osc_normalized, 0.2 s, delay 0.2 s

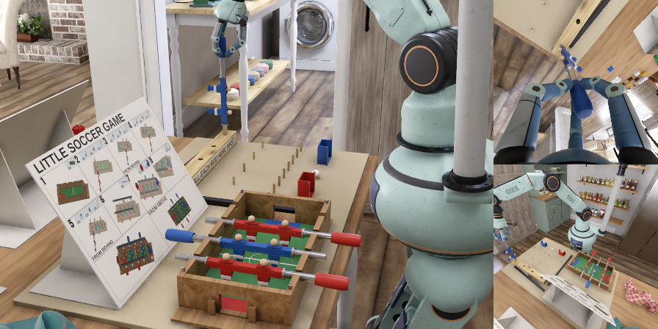R 560 -352 302, 25 3 -97, 96 12 25, 15, tips 0 -13 145, 14 8 145, -15 9 145. Base. Camera 38 1245 661, 25 -89 -39, -96 -27 -2

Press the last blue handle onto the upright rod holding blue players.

[0.000, -0.001, -0.025, 0.000, 0.000, 0.000, 1.00, 0.000, -0.117, 0.076, 0.141, 0.077, 0.135, -0.144, 0.083, 0.132, 0.000, 0.000, 0.000]
